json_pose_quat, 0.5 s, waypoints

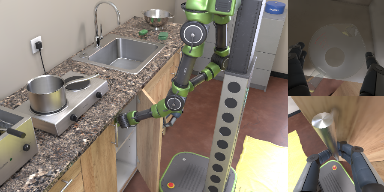R 230 153 744, 40 66 -63, 85 -52 0, 0, tips 0 0 141, 12 -2 142, -12 1 144. L 577 212 647, 71 5 -70, 7 -100 0, 126, tips 0 85 140, 12 -83 141, -12 -82 142. Camera -252 1484 1855, 35 -77 -54, -91 -42 2
{"right": {"position": [0.230, 0.153, 0.744], "rotation": [0.211, -0.789, -0.441, -0.372], "gripper": 0.000, "thumb": [0.000, 0.000, 0.141], "index": [0.012, -0.002, 0.142], "middle": [-0.012, 0.001, 0.144]}, "left": {"position": [0.577, 0.212, 0.647], "rotation": [0.012, -0.922, -0.032, -0.385], "gripper": 0.126, "thumb": [0.000, 0.085, 0.140], "index": [0.012, -0.083, 0.141], "middle": [-0.012, -0.082, 0.142]}}

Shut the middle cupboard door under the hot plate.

{"right": {"position": [0.228, 0.149, 0.743], "rotation": [0.211, -0.790, -0.441, -0.369], "thumb": [0.000, 0.020, 0.127], "index": [0.012, -0.016, 0.134], "middle": [-0.012, -0.017, 0.133]}, "left": {"position": [0.532, 0.210, 0.672], "rotation": [-0.034, -0.907, 0.020, -0.419]}}
